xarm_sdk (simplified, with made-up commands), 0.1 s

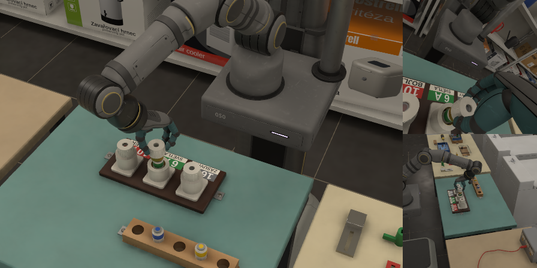R 452 -67 952, 0 0 -100, -84 54 0, 27, tips 12 19 104, 18 58 105, 4 58 105. Base. Camera 1153 365 1775, -65 -31 -69, -43 90 0
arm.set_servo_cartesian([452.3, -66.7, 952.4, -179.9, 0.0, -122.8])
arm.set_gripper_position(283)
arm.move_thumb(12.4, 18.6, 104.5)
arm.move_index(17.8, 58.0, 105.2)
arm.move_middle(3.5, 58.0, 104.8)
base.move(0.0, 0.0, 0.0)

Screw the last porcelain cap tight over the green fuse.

arm.set_servo_cartesian([451.6, -66.0, 935.8, -180.0, 0.0, -122.8])
arm.set_gripper_position(123)
arm.move_thumb(13.5, 34.7, 100.5)
arm.move_index(17.1, 47.5, 102.5)
arm.move_middle(3.9, 52.4, 103.0)
base.move(0.1, 0.1, 0.0)
